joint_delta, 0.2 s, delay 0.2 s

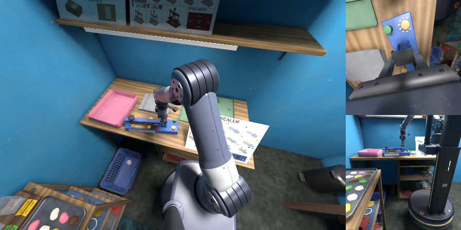R joints -44 49 83 0 48 -55, 410 336 939, 1 0 -100, -99 -15 -1, 53. Torso joints 591. Base. Head 14 56. Camera 10 172 1605, 54 13 -83, 24 -97 0

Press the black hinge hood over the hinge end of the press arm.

R497515505506478489490 B500500500
